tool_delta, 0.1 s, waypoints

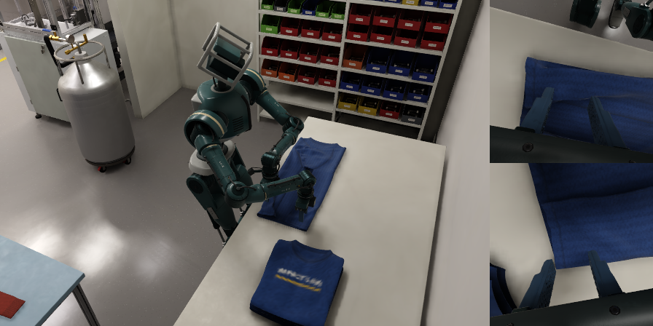R 216 1291 1225, -1 100 0, 41 1 91, 44. L 72 1280 1343, -1 100 1, 41 0 91, 46. Base. Camera 2156, -2 63 78, 100 3 0

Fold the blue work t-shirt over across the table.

R500501503500500499500 L500486505500499500500 B500500500
